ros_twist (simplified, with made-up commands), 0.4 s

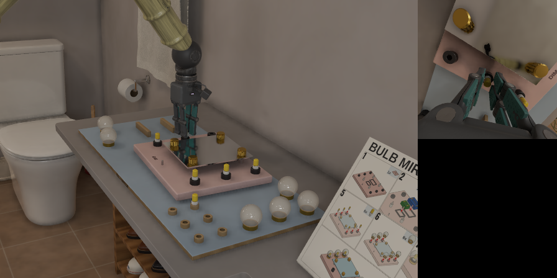R 798 -200 77, 0 0 -100, -100 0 0, 20. Camera -125 -1363 652, 61 70 -38, 76 -65 4

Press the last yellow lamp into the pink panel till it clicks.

twist: {linear: {x: -0.008, y: -0.014, z: 0.078}, angular: {x: 0.00, y: 0.00, z: 0.00}}
gripper: {position: 0.025}
